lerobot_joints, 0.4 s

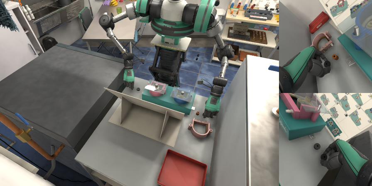R joints 58 60 -92 116 31 -43 51, 411 -139 17, -1 0 -100, 88 47 -1, 10, tips 15 28 125, 15 64 126, 7 43 73, -10 40 65, -21 39 58. L joints -8 39 6 104 36 -58 6, 445 391 17, 1 0 -100, -100 -2 -1, 11, tips 15 -28 124, 15 -64 125, 7 -44 74, -10 -40 65, -21 -39 59. Torso joints 365. Base. Camera 1126 275 834, -61 -30 -73, -42 91 -2
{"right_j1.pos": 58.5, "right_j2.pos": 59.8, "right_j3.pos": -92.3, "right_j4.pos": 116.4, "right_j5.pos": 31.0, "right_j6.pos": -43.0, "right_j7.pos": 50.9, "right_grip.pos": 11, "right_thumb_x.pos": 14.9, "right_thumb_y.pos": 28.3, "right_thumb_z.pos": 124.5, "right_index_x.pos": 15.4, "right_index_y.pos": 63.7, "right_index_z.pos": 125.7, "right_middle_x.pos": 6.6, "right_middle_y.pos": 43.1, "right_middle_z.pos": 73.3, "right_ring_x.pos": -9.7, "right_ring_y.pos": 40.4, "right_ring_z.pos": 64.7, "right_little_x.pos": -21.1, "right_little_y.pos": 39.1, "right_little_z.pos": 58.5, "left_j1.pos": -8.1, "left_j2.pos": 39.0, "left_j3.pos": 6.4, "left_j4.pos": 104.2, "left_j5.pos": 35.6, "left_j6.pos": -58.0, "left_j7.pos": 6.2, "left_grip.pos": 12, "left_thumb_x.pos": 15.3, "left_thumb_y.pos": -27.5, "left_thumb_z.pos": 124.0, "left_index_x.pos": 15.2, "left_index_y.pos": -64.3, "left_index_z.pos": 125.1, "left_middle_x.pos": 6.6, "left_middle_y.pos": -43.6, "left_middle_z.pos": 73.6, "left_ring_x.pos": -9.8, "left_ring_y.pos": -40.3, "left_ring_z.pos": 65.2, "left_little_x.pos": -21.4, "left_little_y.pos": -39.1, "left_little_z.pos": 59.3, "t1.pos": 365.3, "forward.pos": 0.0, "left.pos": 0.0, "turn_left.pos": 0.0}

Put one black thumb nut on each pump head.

{"right_j1.pos": 60.5, "right_j2.pos": 60.0, "right_j3.pos": -91.0, "right_j4.pos": 119.2, "right_j5.pos": 33.7, "right_j6.pos": -46.3, "right_j7.pos": 50.2, "right_grip.pos": 0, "right_thumb_x.pos": 15.2, "right_thumb_y.pos": 33.5, "right_thumb_z.pos": 123.1, "right_index_x.pos": 15.9, "right_index_y.pos": 58.1, "right_index_z.pos": 124.1, "right_middle_x.pos": 6.7, "right_middle_y.pos": 43.2, "right_middle_z.pos": 68.9, "right_ring_x.pos": -9.6, "right_ring_y.pos": 41.4, "right_ring_z.pos": 61.5, "right_little_x.pos": -21.1, "right_little_y.pos": 40.1, "right_little_z.pos": 55.7, "left_j1.pos": -8.1, "left_j2.pos": 40.4, "left_j3.pos": 7.5, "left_j4.pos": 108.2, "left_j5.pos": 36.8, "left_j6.pos": -61.6, "left_j7.pos": 7.2, "left_grip.pos": 0, "left_thumb_x.pos": 15.3, "left_thumb_y.pos": -32.5, "left_thumb_z.pos": 123.4, "left_index_x.pos": 16.2, "left_index_y.pos": -59.2, "left_index_z.pos": 124.5, "left_middle_x.pos": 6.7, "left_middle_y.pos": -43.6, "left_middle_z.pos": 69.2, "left_ring_x.pos": -9.8, "left_ring_y.pos": -40.6, "left_ring_z.pos": 60.9, "left_little_x.pos": -20.4, "left_little_y.pos": -39.1, "left_little_z.pos": 56.3, "t1.pos": 365.4, "forward.pos": 0.1, "left.pos": 0.1, "turn_left.pos": 0.0}
